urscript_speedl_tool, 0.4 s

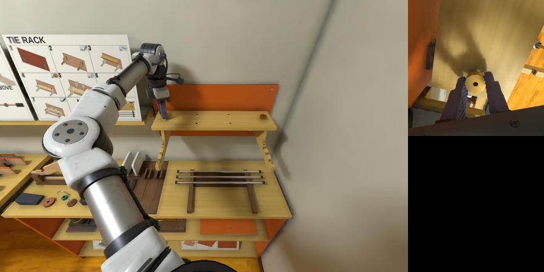R -172 347 578, -2 100 1, 46 1 -89, 25. Base. Head 0 39. Camera 731, 0 63 78, 100 0 0

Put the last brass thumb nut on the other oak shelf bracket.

speedl(in_tool([0.001, 0.000, 0.025, 0.00, 0.00, 0.00]), a=5)
rq_move(255)
set_base([0.000, 0.000, 0.000])
set_head([0.00, 0.00])
